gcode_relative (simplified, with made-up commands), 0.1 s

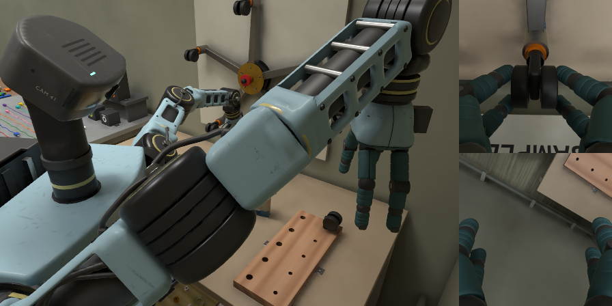R 474 34 459, 0 0 -100, 0 100 0, 112, tips 19 -66 131, 19 66 131, -19 66 131, -19 -66 131. L 202 842 132, 16 25 -95, -86 51 -2, 38, tips 19 26 130, 19 -28 131, -19 -28 131, -19 26 131. Base. Camera 343 -362 715, -13 88 -46, 99 15 -1

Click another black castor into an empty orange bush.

T2 G91 G1 X-0.1 Y0.1 Z2.0 A0.0 B0.0 C0.0 S44.1
T2 M100 (thumb) 0.0 2.2 0.2
T2 M100 (index) 0.0 -2.6 0.2
T2 M100 (middle) 0.0 -2.6 0.2
T2 M100 (ring) 0.0 2.2 0.2
